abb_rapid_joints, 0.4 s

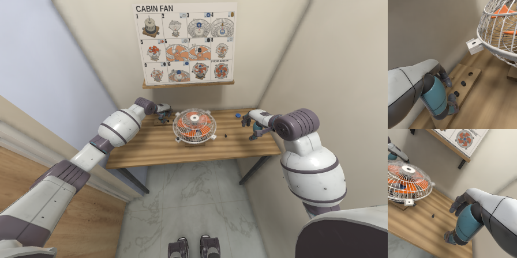R joints 10 31 7 140 26 -90 17, 510 -314 229, 12 -1 -99, 99 1 12, 58, tips 22 19 153, 34 97 155, 9 97 155. L joints 54 31 -49 81 45 -52 5, 805 130 42, 5 -3 -100, -86 50 -5, 11, tips 24 -36 133, 26 -81 135, 9 -54 92. Torso joints 540. Base. Head -5 51. Camera 141 -7 732, 62 -6 -78, -9 -100 0
T_ROB_R: MoveAbsJ [10.3,30.6,7.5,139.6,26.0,-90.2,17.4], vmax, fine, tool0;
T_ROB_R: g_MoveTo 57.9;
T_ROB_R: Set_thumb [21.5,18.9,152.9];
T_ROB_R: Set_index [33.6,97.4,154.7];
T_ROB_R: Set_middle [8.8,97.1,154.7];
T_ROB_L: MoveAbsJ [54.0,30.9,-48.5,80.9,45.4,-51.9,4.5], vmax, fine, tool0;
T_ROB_L: g_MoveTo 11.0;
T_ROB_L: Set_thumb [23.8,-36.0,133.0];
T_ROB_L: Set_index [25.9,-80.6,135.0];
T_ROB_L: Set_middle [8.6,-54.2,92.5];
Set_torso [539.7];
Set_base [0.0,0.0,0.0];
Set_head [-5.2,51.2];

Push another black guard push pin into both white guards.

T_ROB_R: Set_thumb [21.3,18.6,153.0];
T_ROB_R: Set_index [33.6,97.5,154.7];
T_ROB_R: Set_middle [8.7,97.9,154.4];
T_ROB_L: MoveAbsJ [53.9,30.8,-48.6,80.5,45.3,-51.6,4.4], vmax, fine, tool0;
T_ROB_L: g_MoveTo 10.7;
T_ROB_L: Set_thumb [23.9,-35.8,133.0];
T_ROB_L: Set_index [25.8,-80.6,135.0];
T_ROB_L: Set_middle [8.6,-54.2,92.6];
Set_base [0.1,0.0,0.0];
Set_head [-5.1,51.2];
